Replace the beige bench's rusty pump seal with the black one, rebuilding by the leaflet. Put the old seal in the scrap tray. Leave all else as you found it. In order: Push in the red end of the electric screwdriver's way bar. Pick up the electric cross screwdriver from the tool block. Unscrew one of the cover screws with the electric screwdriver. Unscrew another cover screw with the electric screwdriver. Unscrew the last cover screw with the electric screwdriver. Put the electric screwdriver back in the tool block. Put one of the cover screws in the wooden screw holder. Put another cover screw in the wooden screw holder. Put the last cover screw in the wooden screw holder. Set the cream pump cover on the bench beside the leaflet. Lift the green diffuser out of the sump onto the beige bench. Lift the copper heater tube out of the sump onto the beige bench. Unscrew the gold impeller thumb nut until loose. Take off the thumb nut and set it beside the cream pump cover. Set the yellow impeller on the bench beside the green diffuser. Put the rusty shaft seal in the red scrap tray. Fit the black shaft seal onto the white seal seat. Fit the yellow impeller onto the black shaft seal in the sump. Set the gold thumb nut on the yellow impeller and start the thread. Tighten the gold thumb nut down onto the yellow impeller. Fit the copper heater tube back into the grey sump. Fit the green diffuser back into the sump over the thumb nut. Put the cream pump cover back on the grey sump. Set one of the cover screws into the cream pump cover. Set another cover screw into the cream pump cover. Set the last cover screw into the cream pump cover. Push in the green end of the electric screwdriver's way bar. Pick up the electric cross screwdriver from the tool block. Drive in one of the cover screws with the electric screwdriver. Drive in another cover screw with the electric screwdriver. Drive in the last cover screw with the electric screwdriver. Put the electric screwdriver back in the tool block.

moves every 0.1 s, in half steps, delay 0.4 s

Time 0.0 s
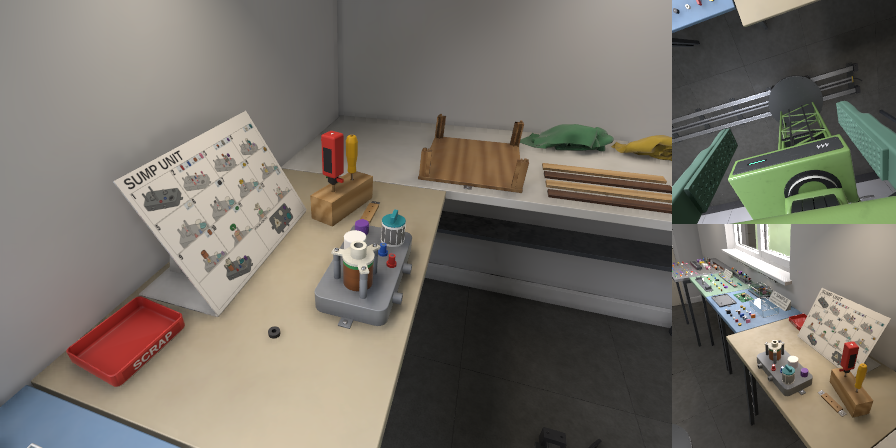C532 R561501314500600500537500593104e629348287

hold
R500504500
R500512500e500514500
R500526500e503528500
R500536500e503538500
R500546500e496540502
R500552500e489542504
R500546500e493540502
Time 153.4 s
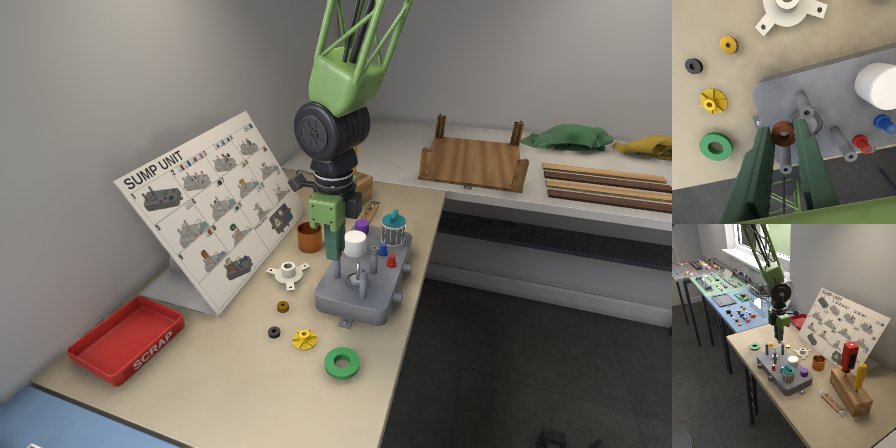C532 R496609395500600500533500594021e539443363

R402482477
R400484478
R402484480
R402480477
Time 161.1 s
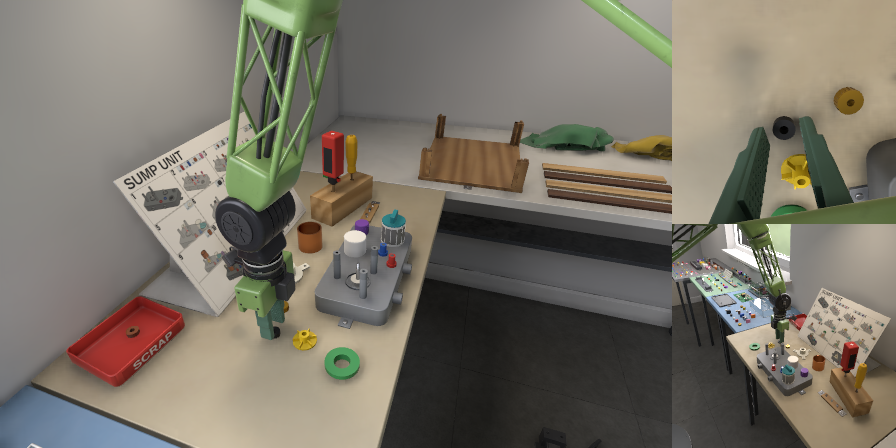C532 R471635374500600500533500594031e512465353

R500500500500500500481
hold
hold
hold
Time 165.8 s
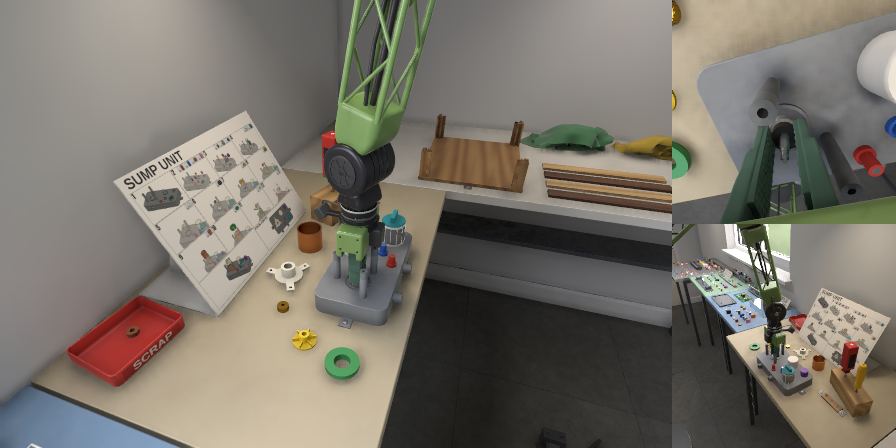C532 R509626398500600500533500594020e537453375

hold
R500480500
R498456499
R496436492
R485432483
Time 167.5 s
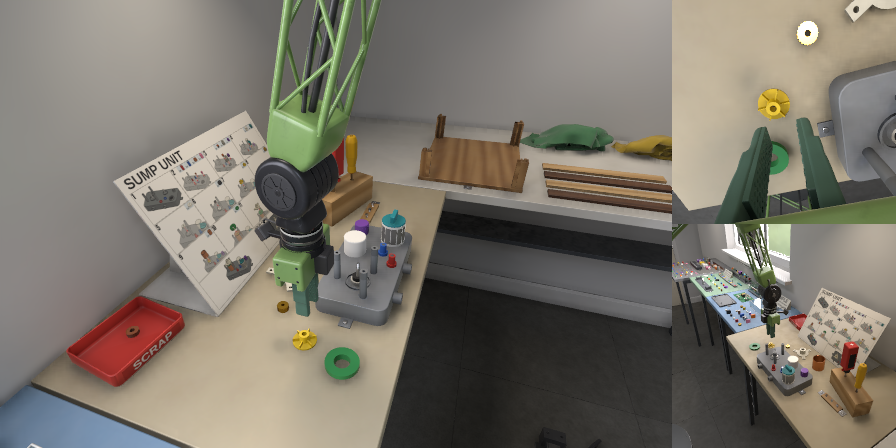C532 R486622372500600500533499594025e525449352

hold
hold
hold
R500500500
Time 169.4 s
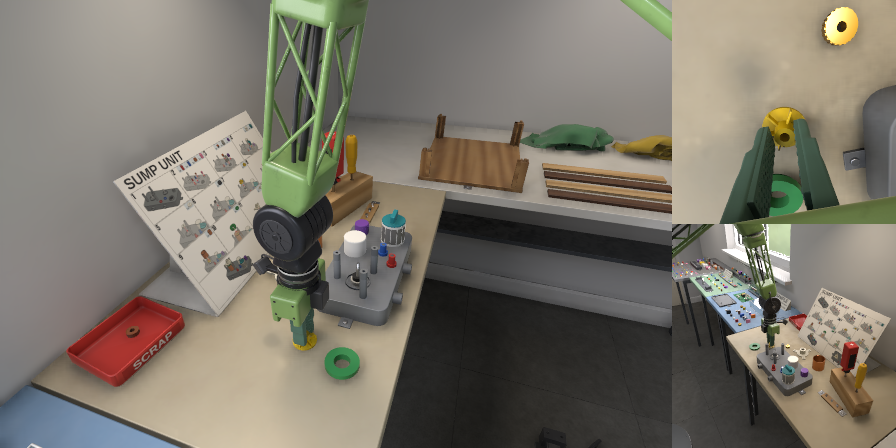C532 R485636370500600500533500594017e515462354

hold
R500478500
R500454500
R505436504
R508428509
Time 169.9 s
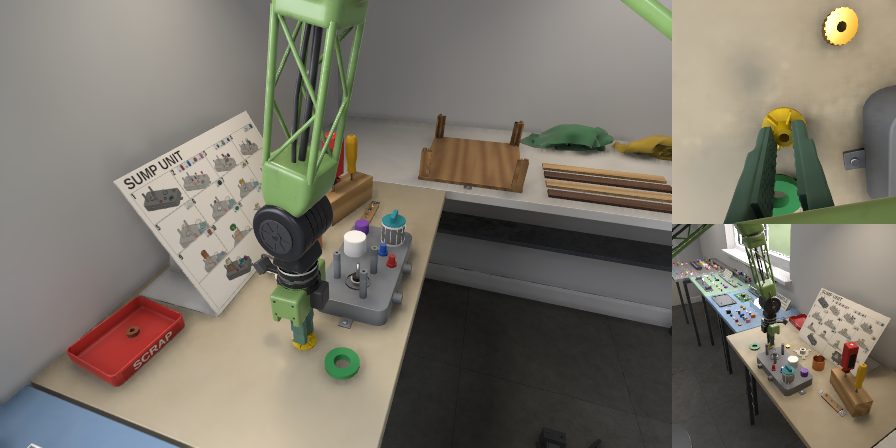C532 R485635370500600500533500594017e515462354

R520424520
R530428533
R543444549
R555456560
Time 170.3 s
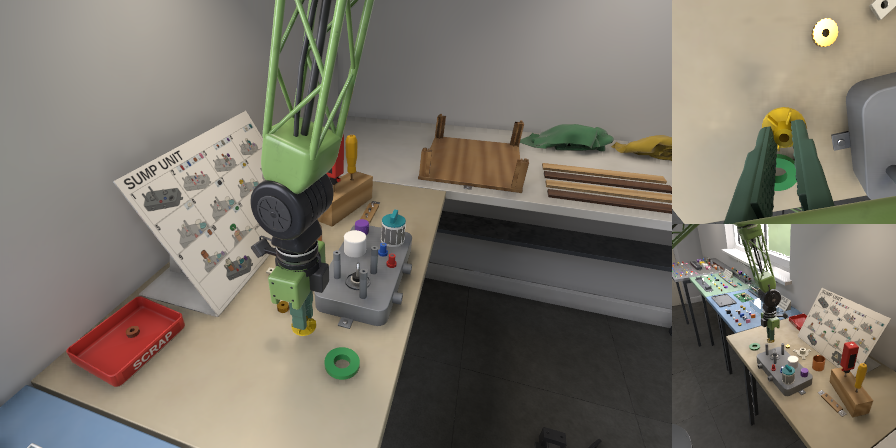C532 R485625371500600500533500594017e520455352

R560466567
R560476569
R558492568
R553508562
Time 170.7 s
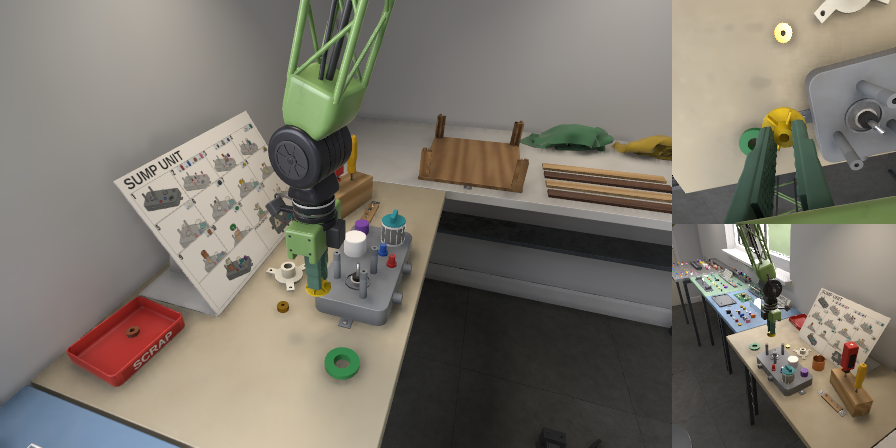C532 R493610379500600500533500594017e533443353

R533524539
R513534515
R502526501
hold
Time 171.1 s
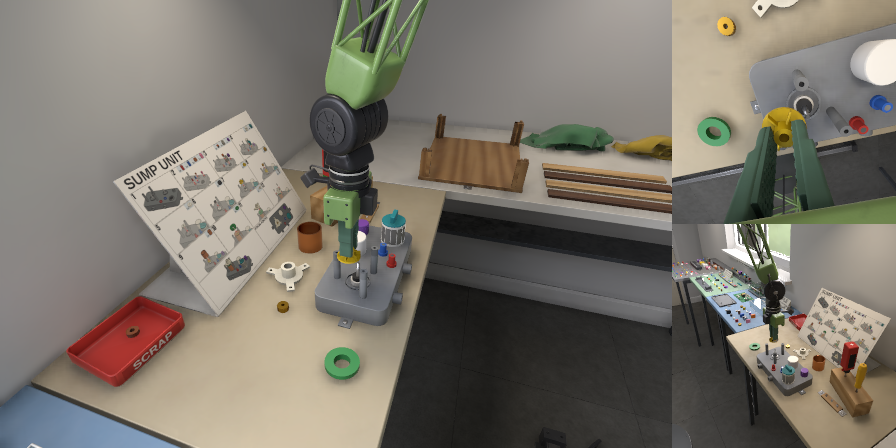C532 R506606395500600500533500594017e544438363

hold
hold
hold
hold
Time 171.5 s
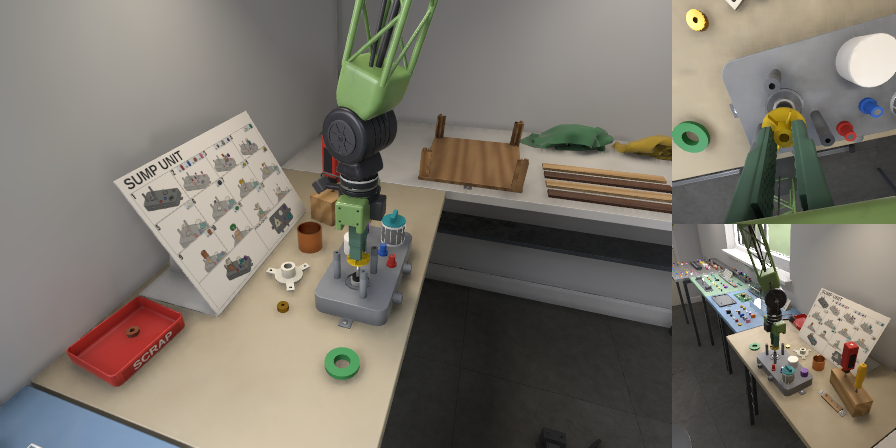C532 R509612398500600500533500594017e544442369

hold
R500508500
R500516500
R499522502
R500522500
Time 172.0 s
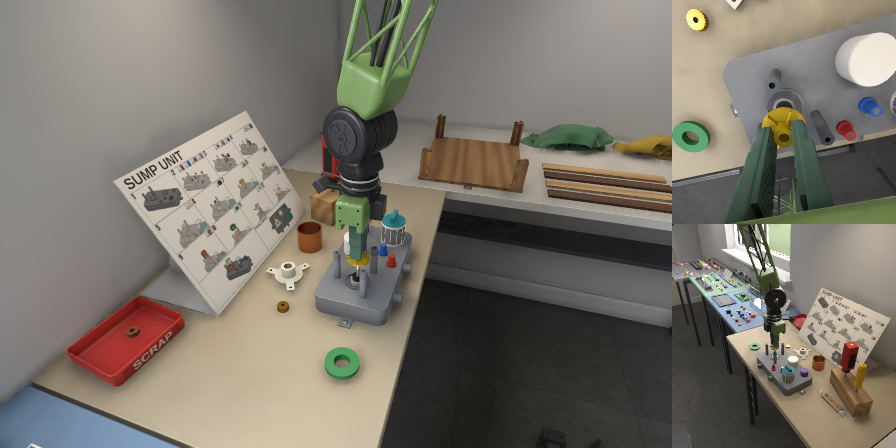C532 R509612398500600500533500594017e544442369

R500524500
R500524500
R500524500
R500522500
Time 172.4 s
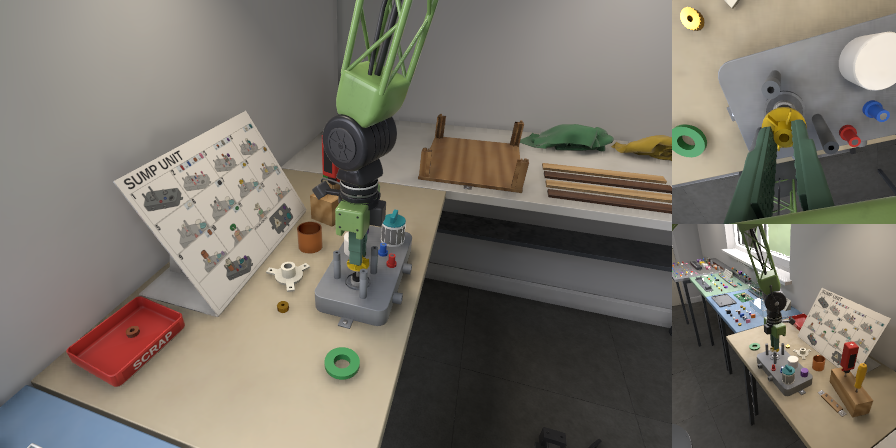C532 R509615398500600500533500594017e543444370

R500512500
hold
hold
R500500500500500500510
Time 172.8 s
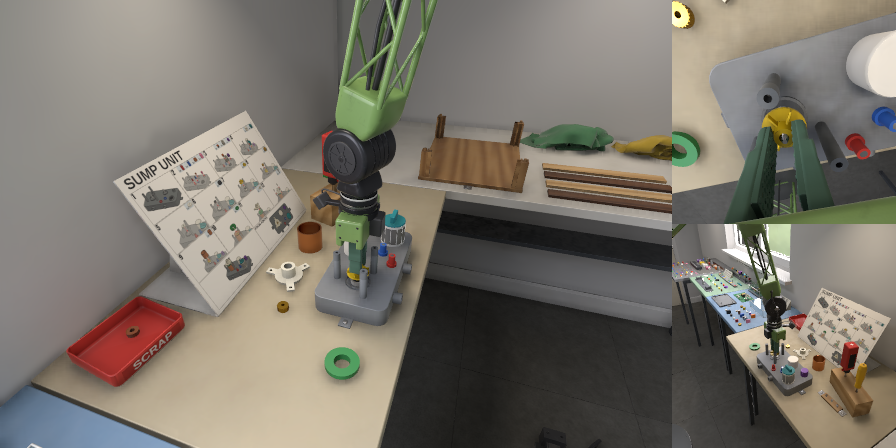C532 R509621398500600500533500594017e540448372

R500500500500500500509
hold
hold
hold
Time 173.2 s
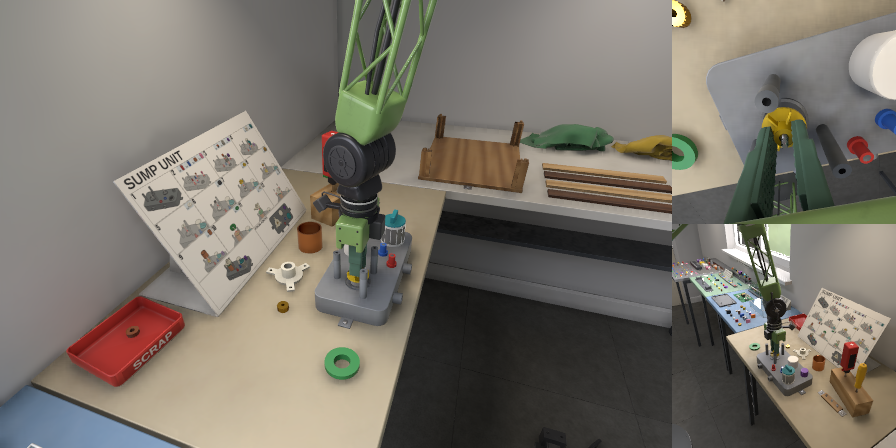C532 R509622398500600500533500594017e539449373

hold
R500478500
R497454500500498500500
R484440495500484500500
R463444492500466500506
R444466487500452500500
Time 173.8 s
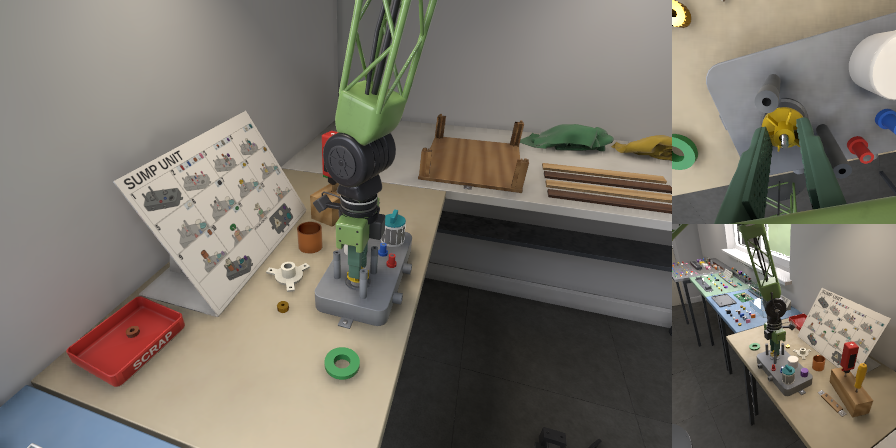C532 R509622398500600500533500594026e539449373

R434492487500442500500
R430508486498436499500
R431508484500434500500
R431510484500436500500
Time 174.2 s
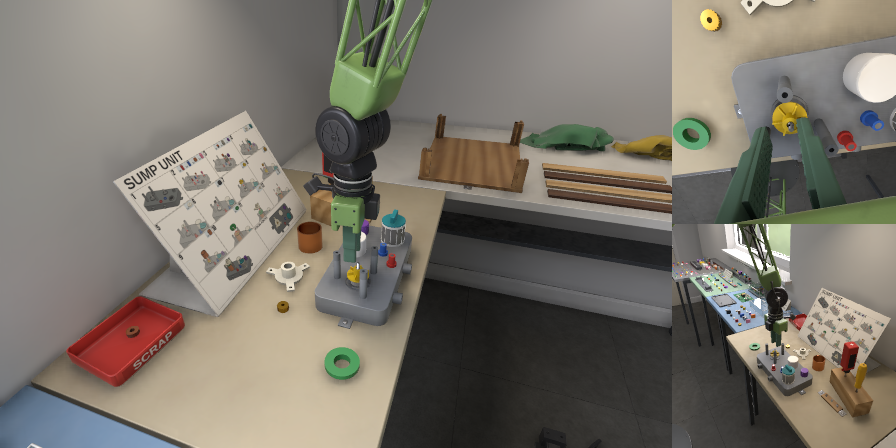C532 R505610397500600500520500598028e543442367

R431516484500438500500
R435532485500442500500
R445550485500448500500
R461564492500464503500
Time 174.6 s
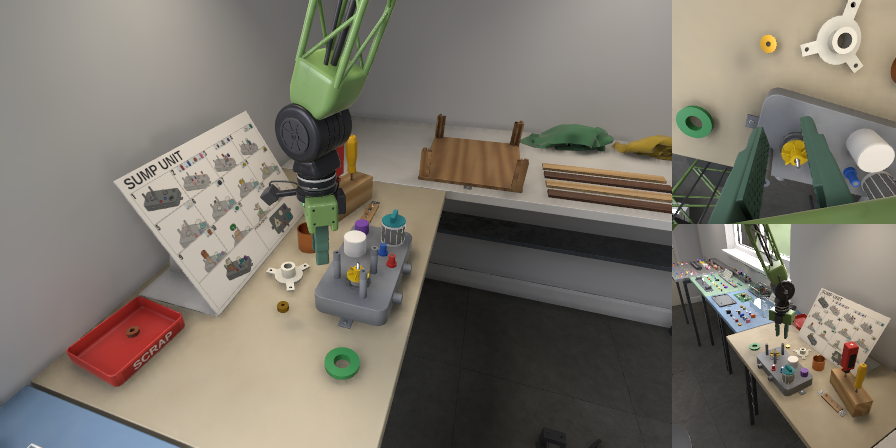C532 R490610394500600500473500596032e536445362

R478570496500480503500
R491562498500490500500
R496550499
R500526500
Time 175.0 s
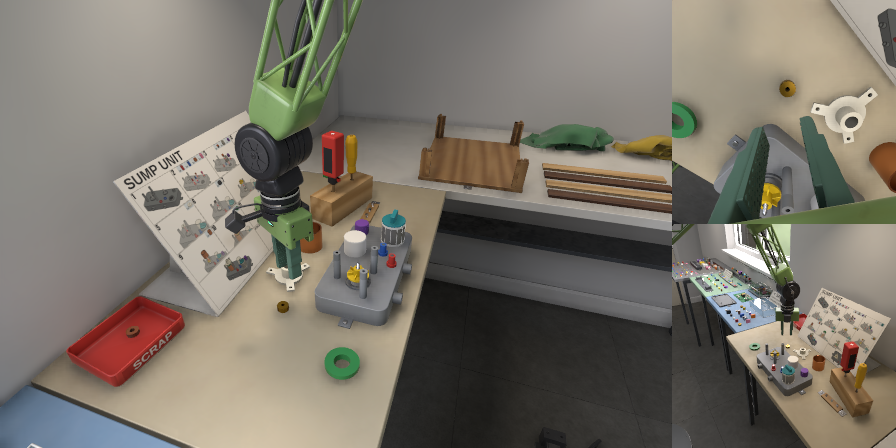C532 R476617390501600500434501575032e525454360

hold
hold
hold
hold
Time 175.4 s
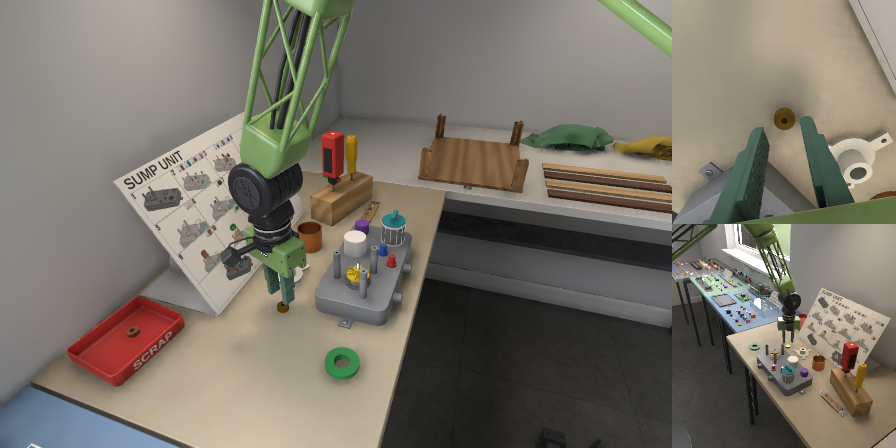C532 R473631390501600500426501568032e518464362

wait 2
R500514500
R500528500
R499532502
R500524500
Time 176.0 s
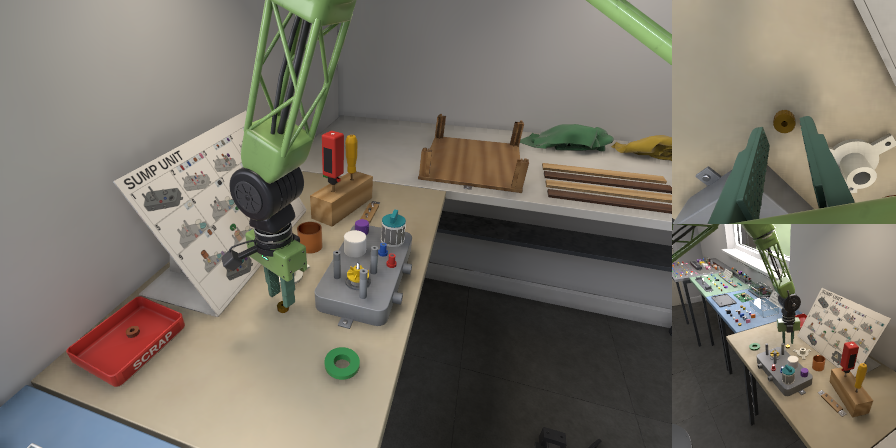C532 R473631390501600500427500568032e518465363

R500514500
hold
hold
R500498500500500500480
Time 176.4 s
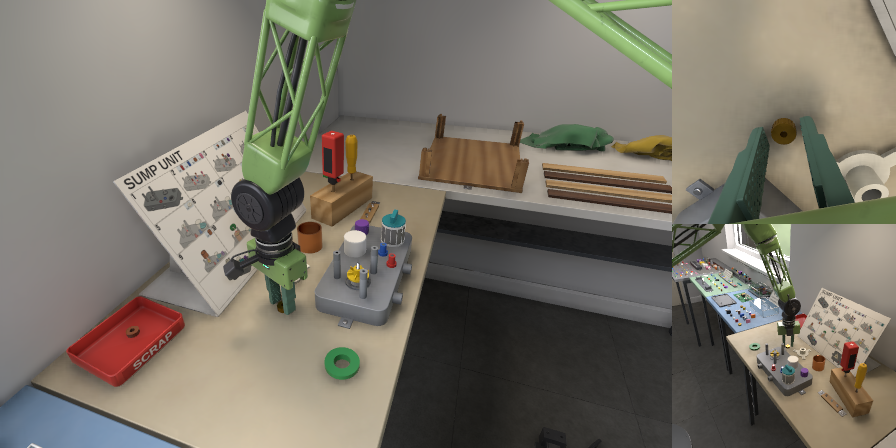C532 R473637390501600500427501568032e516469364

R500500500
hold
hold
hold
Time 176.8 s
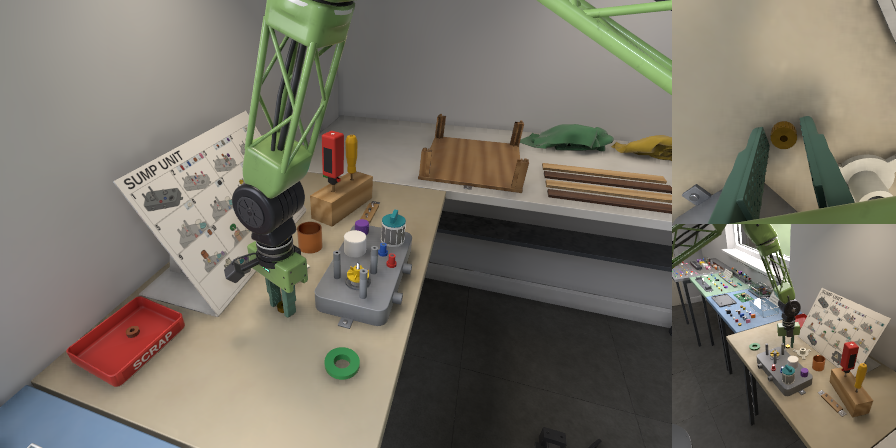C532 R473638390500600500427500568031e515470364

hold
hold
hold
R500478500
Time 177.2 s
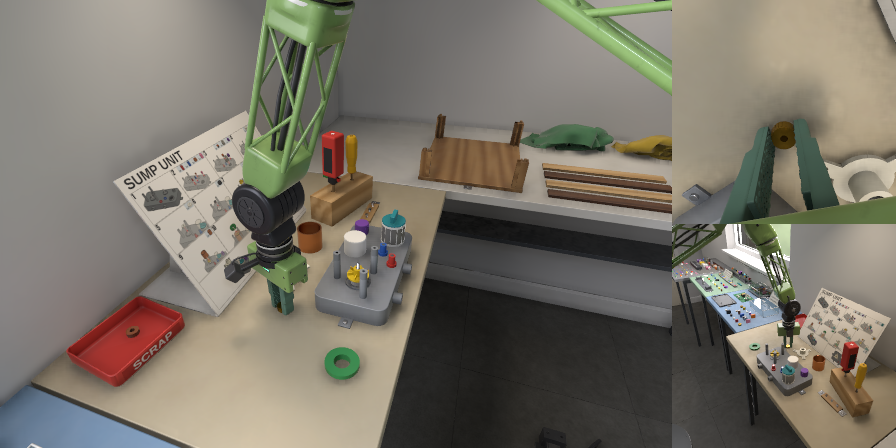C532 R473638390501600500427500568020e515470364

R500456500
R506436499500498500500
R510426503500496500500
R525424507500492500500
R541428509500488500500
R559440513500482500500
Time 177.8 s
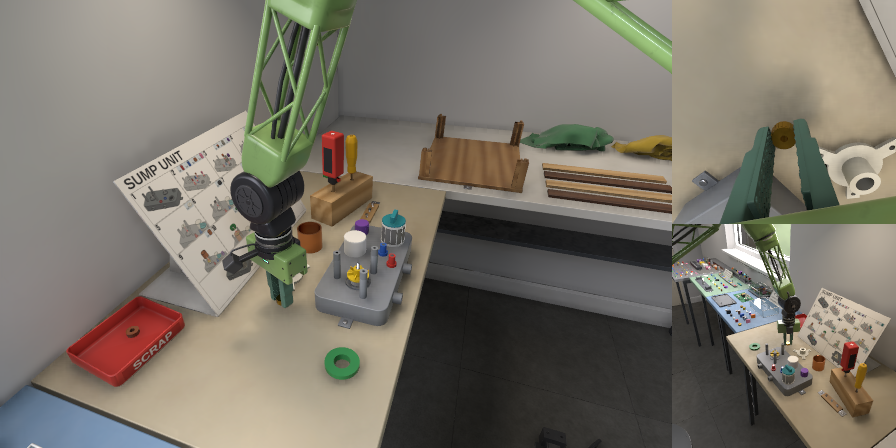C532 R473631390500600500426500568020e517466363

R575448515500478500500
R586460519498476499500
R591470520498474499500
R590480521500472500500
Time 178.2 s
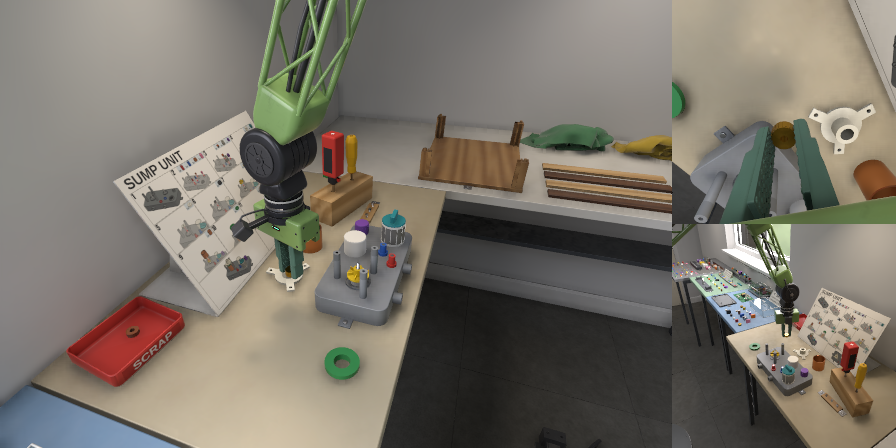C532 R480615392500600500421500562020e527453361

R582488518500474500500
R554508512501484498500
R524528506501494498500
R504524501
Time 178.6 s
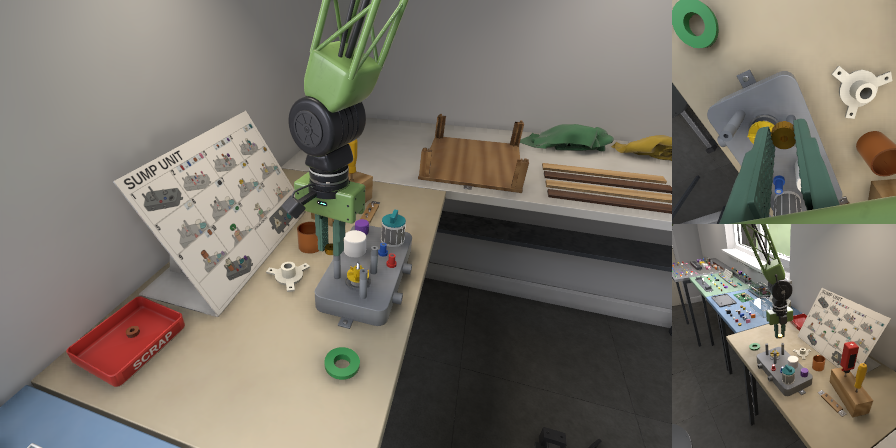C532 R499607396500600500411500545020e540442363

hold
hold
R500500500
hold
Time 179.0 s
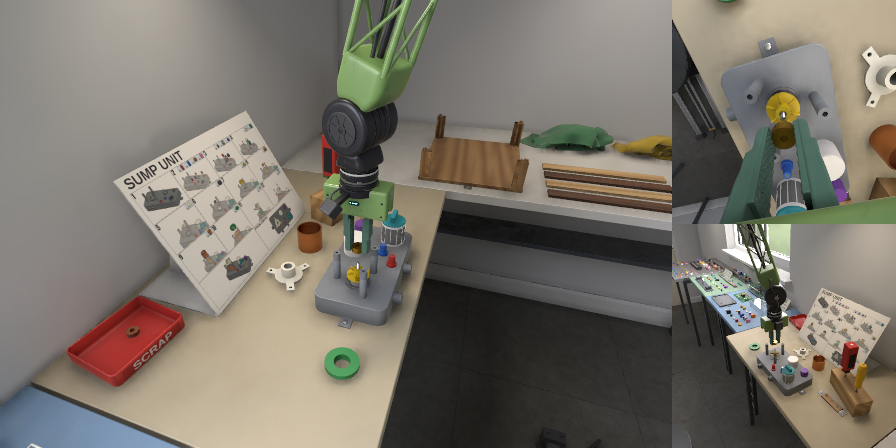C532 R509610398500600500407500536020e546440368

hold
hold
R500516500500498500500
R500532500500496500500
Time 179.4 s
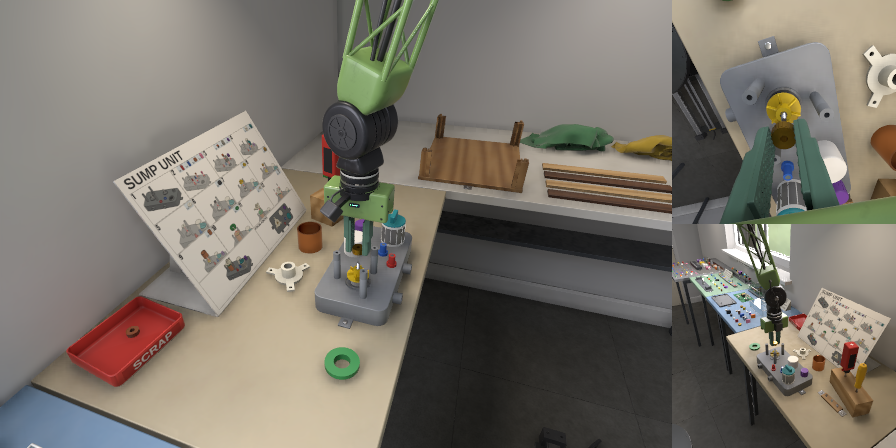C532 R509610398500600500407500536020e545441368

R500530500498488499500
R501518498500476500500
R500510500500466500500
R500508500500458500500
R500506500500454500500
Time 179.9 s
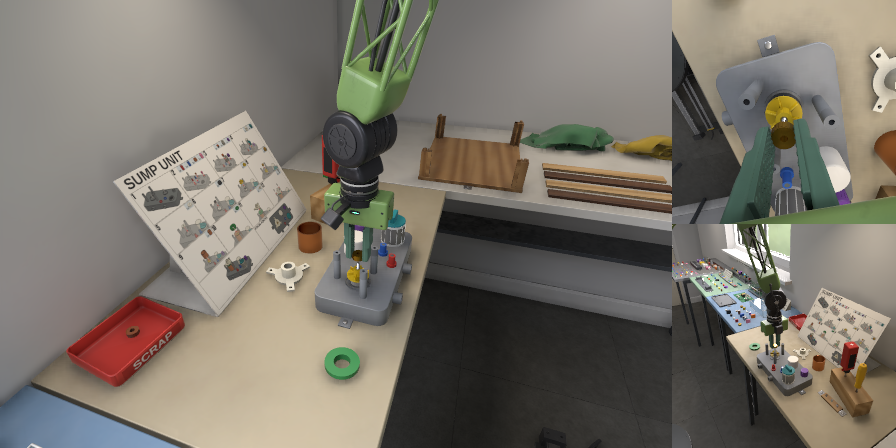C532 R509614398500600500406500533020e543443370

R500506500500454500500
R500508500500454500500
R500508500500454500500
R500506500500458500500
